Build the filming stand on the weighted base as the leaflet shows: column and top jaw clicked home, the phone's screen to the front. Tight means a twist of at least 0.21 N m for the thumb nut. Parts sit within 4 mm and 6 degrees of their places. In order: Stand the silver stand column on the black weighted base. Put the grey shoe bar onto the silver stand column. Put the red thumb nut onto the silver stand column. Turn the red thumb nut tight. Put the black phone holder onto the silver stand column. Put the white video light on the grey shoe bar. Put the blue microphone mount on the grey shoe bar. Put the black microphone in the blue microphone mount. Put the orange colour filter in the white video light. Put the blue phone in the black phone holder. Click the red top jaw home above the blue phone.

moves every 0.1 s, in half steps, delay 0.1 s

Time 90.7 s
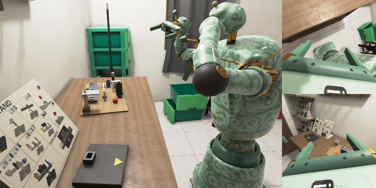C523 R522526529426517435433469568110e573572612 L553564462478590538554479582110e546543378

hold
B501500501
B503501505
R500500500 L500500500 B507502511
B511503516
L499500498 B513504520
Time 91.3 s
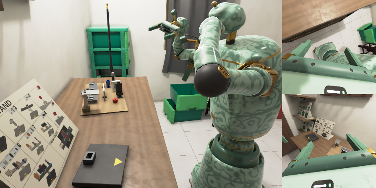C523 R518526525428516432431469566110e566572609 L550564459477590537551479583110e546543374

B516504524
B519505529
B521506532
B523506534
B524507537
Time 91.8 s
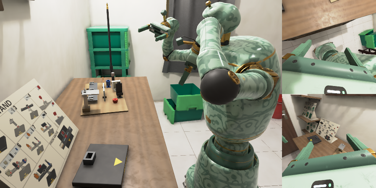C523 R503526508436517425424469558110e542572597 L543564446473590534542479588110e548543361

B524507538
B525507538
B525507538
B524507537
B523507534
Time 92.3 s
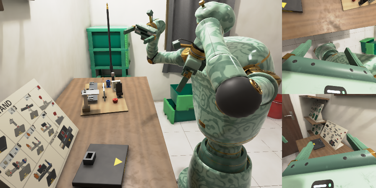C523 R486526482449517416416469545110e513572578 L536564427468590530527479594110e554543346

B521506532
B519505529
B516505525
B514504521
B511503516
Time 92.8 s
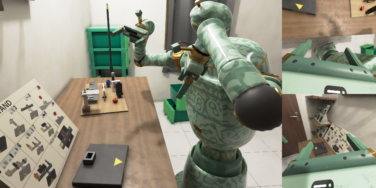C523 R479526466457517411412469537110e495572561 L533564415465590527519479596110e559543334

B507502511
B503501505
hold
hold
hold
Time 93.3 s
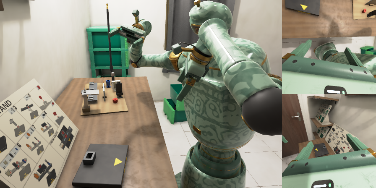C523 R477526462458517411412469536110e491572558 L532564413465590526517479596110e560543332

R500500500500500500470
hold
hold
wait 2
R503498500
hold
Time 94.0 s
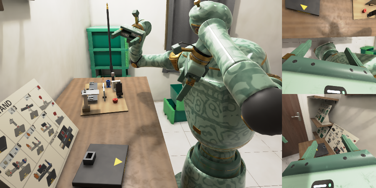C523 R477526462458517411412469536080e491572558 L532564413465590526517479596110e560543332

hold
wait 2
R505498496498496501500
R511498491500490503500e500502500
R520498486498486504500e503500503
R527494483497480505500e503502503
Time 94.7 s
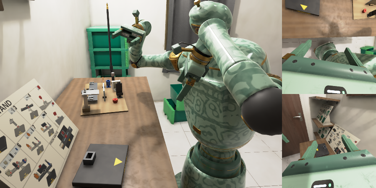C523 R479526461462516409410468531080e491572558 L532564413465590526517479596110e560543332

R535492479495474507500e501506502
R541488477491470508500e503508500
R545482476485466507500e503510500
R546472481479464506500e503510500
R545464486473464504500e504512502
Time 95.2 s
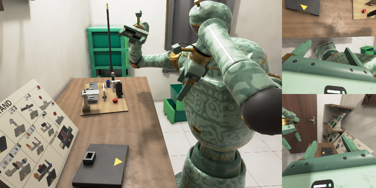C523 R489523455487505401407464510080e492574558 L532564413465590526517479596110e560543332

R542454494466466502500e504514502
R533442502459470497500e504514502
R514434511452476492500e506514501
R494428521447486486500e506516501
R467430529445498480500e504518499
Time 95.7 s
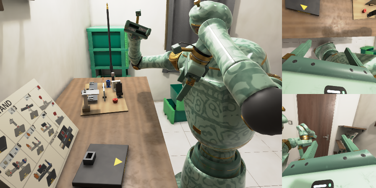C523 R496506456513465407405469499080e493576559 L532564413465590526517479596110e560543332

R437436536444508473500e504518499
R408450542449518466500
R382472545456530459500e507516502
R362500546464540452500e507516502
R348536544477548446500e507514499
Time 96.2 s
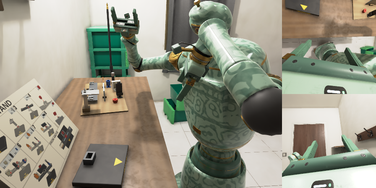C523 R473495466484431429402501521080e495580559 L532564413465590526517479596110e560543332

R344570542490552444500e508514504
R349602540505554439500e508512504
R365630537516552438500e508510504
R390650536528546436500e507510502
R413664535538540438500e507508502
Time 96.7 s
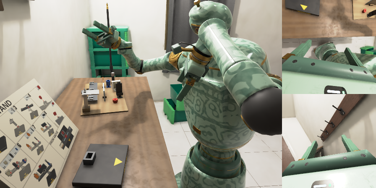C523 R434520476424457452436544562080e497584560 L532564413465590526517479596110e560543332

R438672532546534439500e507508505
R464666532549526442500e504506502
R485658533551518446500e505508503
R502644532549510450500e504508499
R514626530546504455500e503506500
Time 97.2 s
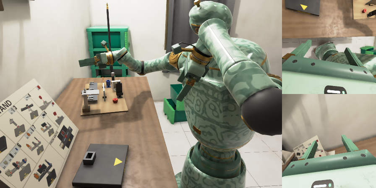C523 R422565485407521469477532592080e499586561 L532564413465590526517479596110e560543332

R521604526541500462500e503504500
R525588524536498465500e502504499
R525570521531496472500e502504499
R522554518524496478500e500504500
R517536512517496483500e500502500
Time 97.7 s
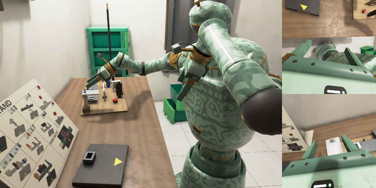C523 R427590491420557481481505598080e500587562 L532564413465590526517479596110e560543332

R511520507510498490500e499502498
hold
R501502502502500499500
hold
hold
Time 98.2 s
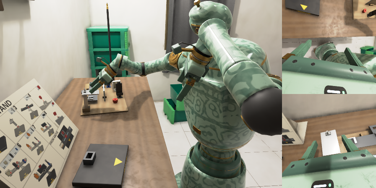C523 R429594492424563484479500598080e500587561 L532564413465590526517479596110e560543332

hold
hold
R486508496500500497500
R471518493
R464524491500500497500
R467526494500500497500
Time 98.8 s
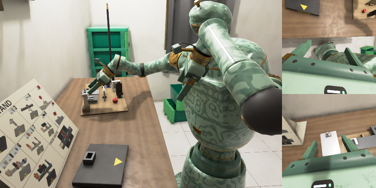C523 R424598491426565484479500598080e498590558 L532564413465590526517479596110e560543332

R475520495
R485512497
R493504498
hold
hold
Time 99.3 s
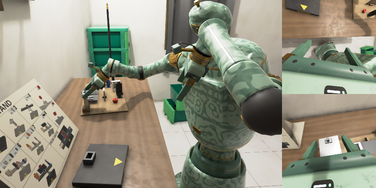C523 R419601490426566484479500598080e497592555 L532564413465590526517479596110e560543332

R501500502500500500460
R501500502500500500460
R501498502500500500460
R501498502500500500490
R500498500500500500490
R502498499500500500490
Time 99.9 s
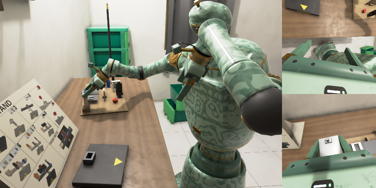C523 R419601490426566484479500598059e497592555 L532564413465590526517479596110e560543332

hold
hold
R501498502
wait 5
R503496500
hold
hold
hold
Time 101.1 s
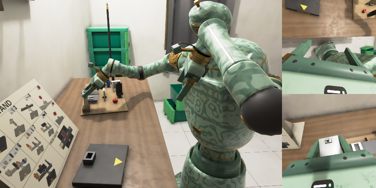C523 R420601490426565484479500598059e497592555 L532564413465590526517479596110e560543332

R502480499
R502462499
R501452502
R502448499
R508444478497502497500
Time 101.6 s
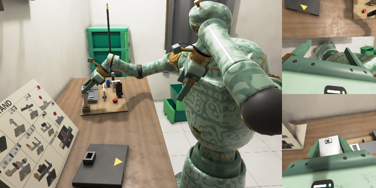C523 R420591490426566484479500598059e494588554 L532564413465590526517479596110e560543332

R515444452495502491500
R523450424494502487500
R533456401492502481500
R540464388491502476500
R542472383491502474500
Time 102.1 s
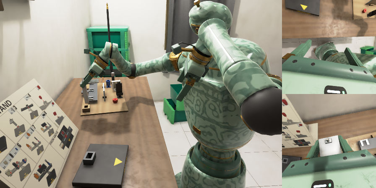C523 R427579468437575481482509598059e480581534 L532564413465590526517479596110e560543332

R543480382493504475500
R546484382498506478500
R545488384503508485500e480450393
R542490386506510492500e491456391
R539496386510512502500e501450391
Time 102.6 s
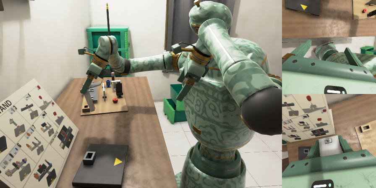C523 R439576436450585486490511599059e473567506 L532564413465590526517479596110e560543332

R536498386510512512500e510444389
R533502385509512521500
R530508385510512525500
R527514385507510528500
R524520390503506526500
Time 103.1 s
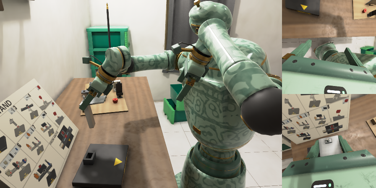C523 R447578405435576502502500600059e481558473 L532564413465590526517479596110e560543332

R520532404501504520500
R514542422499502514500
R508544452499500508500
R505540481498498504500
R502524496
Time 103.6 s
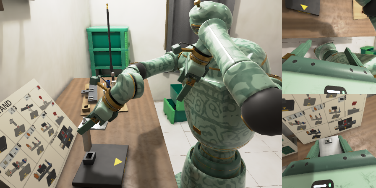C523 R450588387427568504505499600059e493562457 L532564413465590526517479596110e560543332

R498508501
hold
hold
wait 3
R503502500
R503506500502500499500
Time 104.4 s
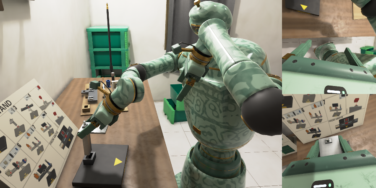C523 R450590387427568504505500600059e492563457 L532564413465590526517479596110e560543332

R503508500
R501510502502500499500
R501510502
R501508502
R503508500
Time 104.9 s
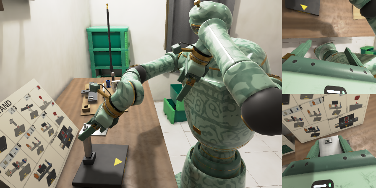C523 R450592387427569505505499600059e493564457 L532564413465590526517479596110e560543332

R500508500
R500508500
R501508502
R501510502
R501510502
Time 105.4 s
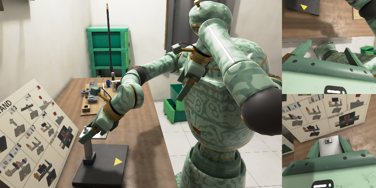C523 R450595387427569505505499600059e493566457 L532564413465590526517479596110e560543332

R501510502
R501510502
R501508502
R503508500502500499500
R503508500
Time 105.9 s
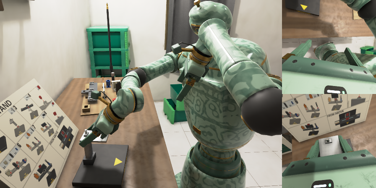C523 R450598387427569505505499600059e493567457 L532564413465590526517479596110e560543332

R501514502
R501518502
R500500500500500500500
R499500498500500497500
R500498500
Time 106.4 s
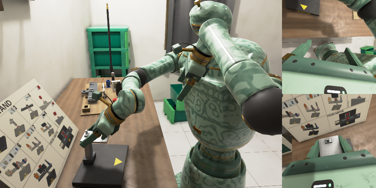C523 R450598387427568504505499600059e493568457 L532564413465590526517479596110e560543332

R500498500
hold
hold
R502496499
R502494499
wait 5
R502496499502500499520
hold
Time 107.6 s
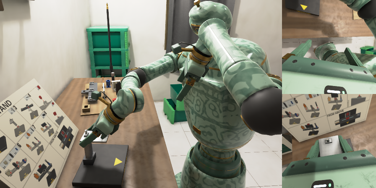C523 R450598387427569504505500600062e492568457 L532564413465590526517479596110e560543332

hold
R501500502
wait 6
R501498502
hold
hold
R501500502
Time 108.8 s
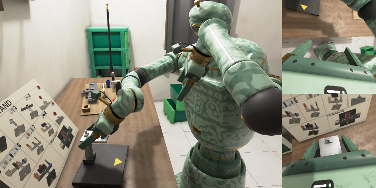C523 R450598387428569504505499600079e493567457 L532564413465590526517479596110e560543332

hold
R504496502
R520478499
R538460500
R541442516502500496500
R526432538501500489500e473458530
R496444571496496480500e445452568
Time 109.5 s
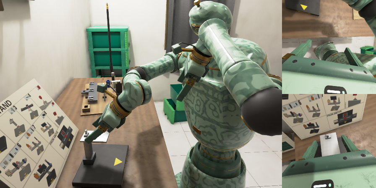C523 R458587391430571504504498600079e490563460 L532564413465590526517479596110e560543332

R467460599492494471479
R456476611484490464500
R458484614475486463500
R463490613468482467500
R463492616463482473500e481570647
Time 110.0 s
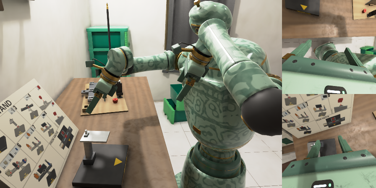C523 R448580419454587481493518598058e474565494 L532564413465590526517479596110e560543332

R463496616465484485500
R462500618469486494500
R465504624480488501500
R467508627493492503500e533536610
R468510629508496506500e531516596
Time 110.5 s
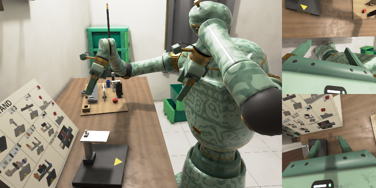C523 R439580448462582457483540590058e478580529 L532564413465590526517479596110e560543332

R469514633521498506500e528494585
R472520636533498502500e526478577
R475522637537500495500e523470564
R477524637538500492500e524472555
R479526636535500489500
